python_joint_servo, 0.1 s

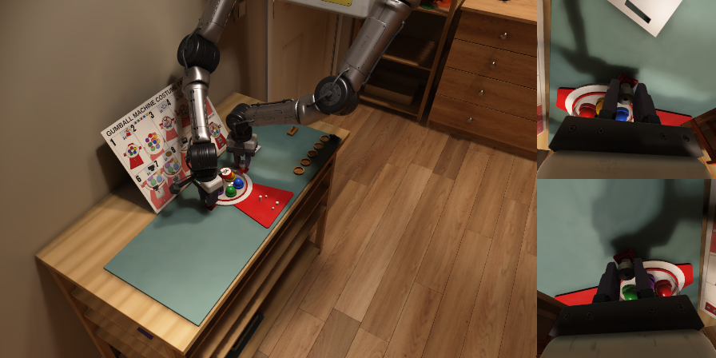R joints 37 13 -70 53 44 -66 58, 496 -127 51, -3 -3 -100, -29 -96 3, 24. L joints 33 -8 -98 60 36 -69 -76, 295 -131 49, 2 2 -100, -34 94 1, 24. Torso joints 698. Base. Camera 1185 494 999, -62 -37 -69, -51 86 0
right.servo_j([0.647, 0.230, -1.214, 0.923, 0.768, -1.157, 1.014])
right.gripper.move(0.024)
left.servo_j([0.581, -0.136, -1.702, 1.054, 0.620, -1.207, -1.335])
left.gripper.move(0.024)
torso.move(0.698)
base.move(0.000, 0.000, 0.000)

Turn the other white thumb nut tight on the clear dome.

right.servo_j([0.609, 0.248, -1.155, 0.952, 0.728, -1.138, 1.194])
right.gripper.move(0.018)
left.servo_j([0.610, -0.117, -1.732, 1.062, 0.691, -1.173, -1.540])
left.gripper.move(0.018)
